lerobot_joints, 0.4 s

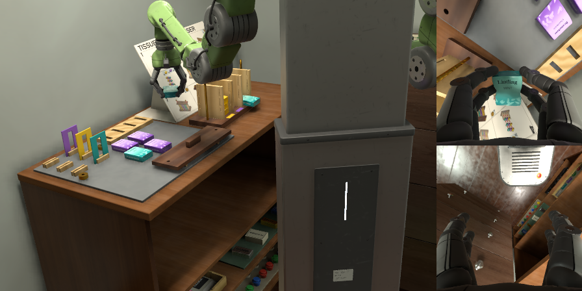R joints -17 -56 54 114 120 147 48, 261 -143 150, 0 0 -100, 0 100 0, 126, tips 18 -74 147, 18 74 147, -18 74 147, -18 -74 147. L joints 28 14 17 83 126 143 8, 497 415 134, 7 1 -100, -4 100 1, 33, tips 18 24 146, 18 -26 146, -18 -27 147, -18 25 147. Torso joints 765. Base. Camera -1165 267 672, 91 0 -41, -3 -100 -7
{"right_j1.pos": -16.9, "right_j2.pos": -56.1, "right_j3.pos": 54.5, "right_j4.pos": 114.0, "right_j5.pos": 120.4, "right_j6.pos": 147.1, "right_j7.pos": 47.6, "right_grip.pos": 100, "right_thumb_x.pos": 18.4, "right_thumb_y.pos": -73.8, "right_thumb_z.pos": 146.7, "right_index_x.pos": 18.4, "right_index_y.pos": 73.7, "right_index_z.pos": 146.7, "right_middle_x.pos": -18.4, "right_middle_y.pos": 73.7, "right_middle_z.pos": 146.7, "right_ring_x.pos": -18.4, "right_ring_y.pos": -73.7, "right_ring_z.pos": 146.7, "left_j1.pos": 28.4, "left_j2.pos": 14.2, "left_j3.pos": 17.2, "left_j4.pos": 82.7, "left_j5.pos": 125.5, "left_j6.pos": 142.7, "left_j7.pos": 8.4, "left_grip.pos": 27, "left_thumb_x.pos": 18.4, "left_thumb_y.pos": 23.9, "left_thumb_z.pos": 146.1, "left_index_x.pos": 18.4, "left_index_y.pos": -25.6, "left_index_z.pos": 146.1, "left_middle_x.pos": -18.4, "left_middle_y.pos": -26.7, "left_middle_z.pos": 146.7, "left_ring_x.pos": -18.4, "left_ring_y.pos": 25.3, "left_ring_z.pos": 146.9, "t1.pos": 765.2, "forward.pos": 0.0, "left.pos": 0.0, "turn_left.pos": 0.0}

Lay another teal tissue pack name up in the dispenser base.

{"right_j1.pos": -16.9, "right_j2.pos": -56.1, "right_j3.pos": 54.4, "right_j4.pos": 114.1, "right_j5.pos": 120.5, "right_j6.pos": 147.1, "right_j7.pos": 47.6, "right_grip.pos": 100, "right_thumb_x.pos": 18.4, "right_thumb_y.pos": -73.8, "right_thumb_z.pos": 146.7, "right_index_x.pos": 18.4, "right_index_y.pos": 73.6, "right_index_z.pos": 146.7, "right_middle_x.pos": -18.4, "right_middle_y.pos": 73.6, "right_middle_z.pos": 146.7, "right_ring_x.pos": -18.4, "right_ring_y.pos": -73.6, "right_ring_z.pos": 146.7, "left_j1.pos": 17.8, "left_j2.pos": 17.0, "left_j3.pos": 20.8, "left_j4.pos": 82.1, "left_j5.pos": 114.2, "left_j6.pos": 154.6, "left_j7.pos": 25.3, "left_grip.pos": 26, "left_thumb_x.pos": 18.4, "left_thumb_y.pos": 23.8, "left_thumb_z.pos": 145.8, "left_index_x.pos": 18.4, "left_index_y.pos": -25.7, "left_index_z.pos": 146.0, "left_middle_x.pos": -18.4, "left_middle_y.pos": -24.1, "left_middle_z.pos": 146.3, "left_ring_x.pos": -18.4, "left_ring_y.pos": 23.3, "left_ring_z.pos": 145.9, "t1.pos": 765.2, "forward.pos": 0.0, "left.pos": 0.0, "turn_left.pos": 0.0}
